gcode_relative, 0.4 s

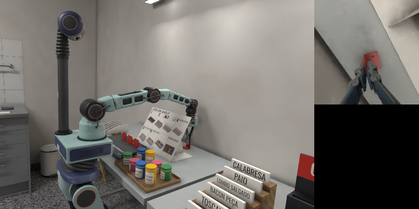R 729 -15 908, 0 0 -100, -96 27 0, 4. Base. Camera -341 -1060 1382, 59 80 -14, 81 -59 5

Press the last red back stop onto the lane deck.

G91 G1 X-1.7 Y1.8 Z26.1 A0.0 B0.0 C1.2 S0.0
